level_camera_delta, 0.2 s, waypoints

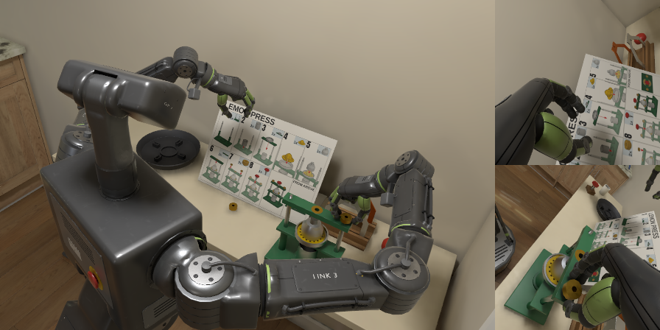R 299 737 747, 0 100 0, -85 0 53, 31, tips 15 23 124, 24 70 126, 6 69 125, -10 40 66, -22 39 60. L 13 644 1062, 22 95 22, -97 23 -2, 34, tips 14 -22 124, 24 -71 125, 6 -71 125, -10 -40 66, -21 -39 60. Base. Camera 977, 4 62 78, 100 -7 0

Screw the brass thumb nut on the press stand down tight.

R500500500500500500491t500504500i500494500m500495500r500500500l500500499 L500500500500500500501t500501500i500499500m500500500r500500500l500500500 B500500500
